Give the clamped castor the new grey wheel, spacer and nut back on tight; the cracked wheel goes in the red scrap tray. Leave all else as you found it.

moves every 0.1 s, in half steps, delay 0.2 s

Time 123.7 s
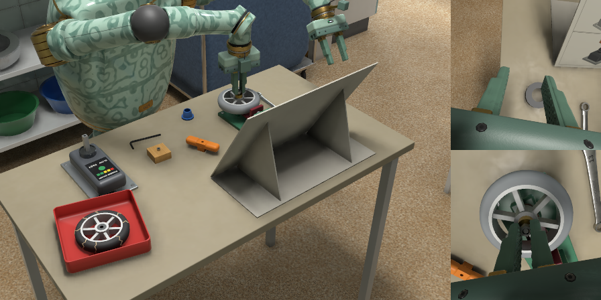C537 R508727622500600501597500526012e454652578 L580712637529577443411500454041e533686732

hold
hold
hold
R500500500500466500510
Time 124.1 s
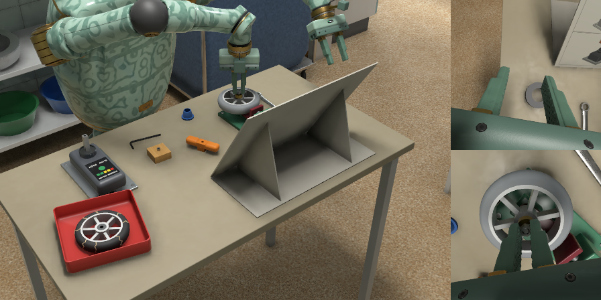C537 R508727622500600500600500502012e454650580 L580712637529577443411500454041e533686732

R498500501502428499508
R498498501502402499500
R499498498499390498500
R500500500499384498500
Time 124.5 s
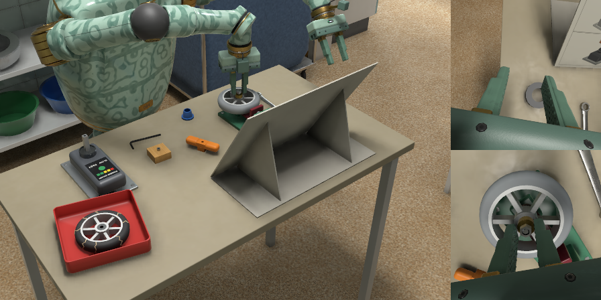C537 R508727622500600501590500544020e454654577 L580712637529577443411500454041e533686732

R498500501500384500500
R498500501500386500500
R500498500500384500500
R498498501502384499500
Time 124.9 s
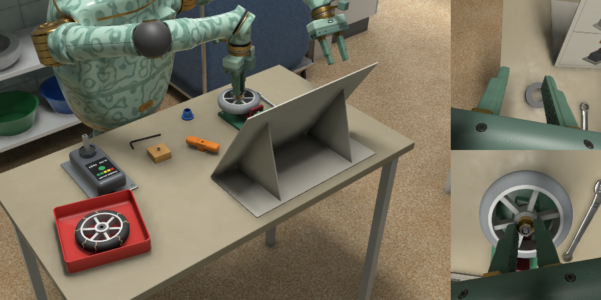C537 R508727622500600500528500596020e455663573 L580712637529577443411500454041e533686732

R498500501502384499500
R498500501499384498500
R501500502499384498500
R501500502500384500500
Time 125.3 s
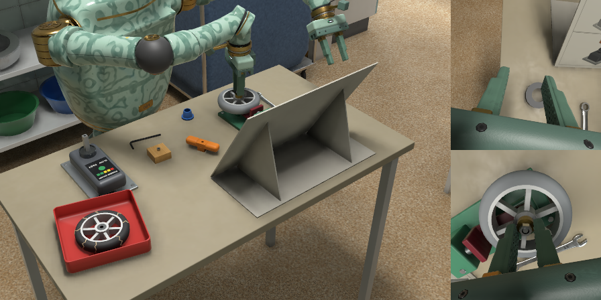C537 R508727622500600501448499585020e456672571 L580712637529577443411500454041e533686732

R498500501500384500500
R498498501500384500500
R498498501499384498500
R500500500499384498500e501546508
